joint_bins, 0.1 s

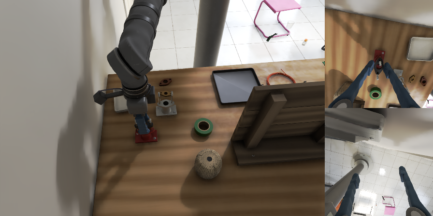R joints 95 -16 63 131 14 138 8, 268 -454 327, 0 0 -100, 0 -100 0, 124. L joints 83 -2 92 55 63 101 72, 629 503 85, 0 1 -100, -41 -91 0, 31. Camera 727 859 655, -25 -54 -81, -88 47 -4

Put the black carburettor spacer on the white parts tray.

128 128 128 128 128 128 128 255 130 128 127 129 126 130 127 44
